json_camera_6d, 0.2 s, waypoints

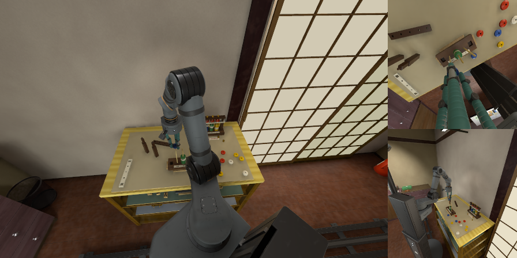R -108 93 824, 1 71 70, 96 -21 21, 32. Base. Camera 866, 0 -71 -70
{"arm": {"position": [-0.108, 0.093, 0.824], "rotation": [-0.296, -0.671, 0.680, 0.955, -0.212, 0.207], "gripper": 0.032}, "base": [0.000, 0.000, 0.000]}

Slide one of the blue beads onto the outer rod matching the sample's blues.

{"arm": {"position": [-0.111, 0.100, 0.829], "rotation": [-0.296, -0.671, 0.680, 0.955, -0.207, 0.211], "gripper": 0.000}, "base": [0.000, 0.000, 0.000]}
